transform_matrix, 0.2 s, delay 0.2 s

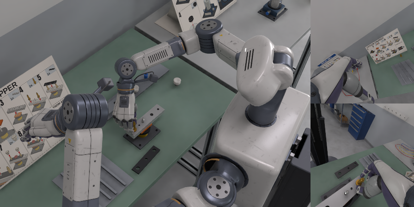R 469 -86 98, -19 -8 -98, -32 95 -2, 15, tips 15 26 124, 15 68 126, 7 43 72, -10 41 63, -22 39 58. L 432 341 548, 0 0 -100, -100 0 0, 96, tips 15 12 123, 21 -106 124, 4 -106 125, -13 -107 122, -28 -104 102. Base. Camera -26 794 1435, 27 -58 -76, -87 -49 6
right matrix: -0.928 -0.323 -0.187 0.469 -0.313 0.946 -0.080 -0.086 0.203 -0.016 -0.979 0.098; gripper: 0.015; thumb: 0.015 0.026 0.124; index: 0.015 0.068 0.126; middle: 0.007 0.043 0.072; ring: -0.010 0.041 0.063; little: -0.022 0.039 0.058
left matrix: 0.000 -1.000 0.000 0.432 -1.000 0.000 0.000 0.341 0.000 0.000 -1.000 0.548; gripper: 0.096; thumb: 0.015 0.012 0.123; index: 0.021 -0.106 0.124; middle: 0.004 -0.106 0.125; ring: -0.013 -0.107 0.122; little: -0.028 -0.104 0.102
base: 0.000 0.000 0.000

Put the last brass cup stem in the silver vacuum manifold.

right matrix: -0.963 -0.184 -0.196 0.501 -0.178 0.983 -0.049 -0.065 0.202 -0.012 -0.979 0.117; thumb: 0.015 0.025 0.124; middle: 0.007 0.044 0.074; ring: -0.010 0.041 0.065; little: -0.021 0.039 0.060
